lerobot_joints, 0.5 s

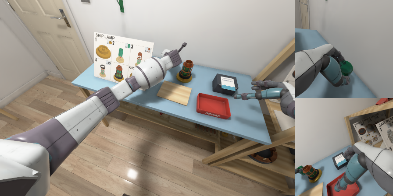R joints 40 77 -21 135 27 -56 124, 660 -314 202, 52 56 -64, 73 -69 -1, 111, tips 21 -8 153, 33 124 155, 9 124 155. L joints 80 14 -50 73 -4 -67 124, 1026 50 81, 66 -38 -64, -50 -87 0, 51, tips 22 -19 153, 30 -90 154, 5 -91 154. Torso joints 423. Base. Camera 215 21 569, 60 18 -78, 28 -96 0
{"right_j1.pos": 40.2, "right_j2.pos": 77.5, "right_j3.pos": -20.5, "right_j4.pos": 135.5, "right_j5.pos": 27.0, "right_j6.pos": -55.7, "right_j7.pos": 124.4, "right_grip.pos": 94, "right_thumb_x.pos": 21.1, "right_thumb_y.pos": -7.8, "right_thumb_z.pos": 153.3, "right_index_x.pos": 33.4, "right_index_y.pos": 124.2, "right_index_z.pos": 154.5, "right_middle_x.pos": 9.4, "right_middle_y.pos": 123.9, "right_middle_z.pos": 154.7, "left_j1.pos": 79.9, "left_j2.pos": 14.4, "left_j3.pos": -49.8, "left_j4.pos": 72.8, "left_j5.pos": -4.0, "left_j6.pos": -67.3, "left_j7.pos": 123.7, "left_grip.pos": 42, "left_thumb_x.pos": 21.8, "left_thumb_y.pos": -19.4, "left_thumb_z.pos": 153.2, "left_index_x.pos": 30.2, "left_index_y.pos": -90.0, "left_index_z.pos": 154.4, "left_middle_x.pos": 5.3, "left_middle_y.pos": -90.7, "left_middle_z.pos": 154.4, "t1.pos": 423.1, "forward.pos": 0.0, "left.pos": 0.0, "turn_left.pos": 0.0}

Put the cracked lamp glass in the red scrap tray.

{"right_j1.pos": 40.2, "right_j2.pos": 77.4, "right_j3.pos": -20.6, "right_j4.pos": 135.4, "right_j5.pos": 26.9, "right_j6.pos": -55.8, "right_j7.pos": 124.4, "right_grip.pos": 94, "right_thumb_x.pos": 21.1, "right_thumb_y.pos": -7.5, "right_thumb_z.pos": 153.3, "right_index_x.pos": 33.6, "right_index_y.pos": 123.5, "right_index_z.pos": 154.5, "right_middle_x.pos": 9.4, "right_middle_y.pos": 124.1, "right_middle_z.pos": 154.6, "left_j1.pos": 73.9, "left_j2.pos": 23.3, "left_j3.pos": -49.9, "left_j4.pos": 97.3, "left_j5.pos": -0.5, "left_j6.pos": -77.3, "left_j7.pos": 121.5, "left_grip.pos": 30, "left_thumb_x.pos": 22.5, "left_thumb_y.pos": -35.2, "left_thumb_z.pos": 151.1, "left_index_x.pos": 30.0, "left_index_y.pos": -80.8, "left_index_z.pos": 152.7, "left_middle_x.pos": 5.5, "left_middle_y.pos": -83.5, "left_middle_z.pos": 152.5, "t1.pos": 423.4, "forward.pos": 0.2, "left.pos": 0.0, "turn_left.pos": 0.0}
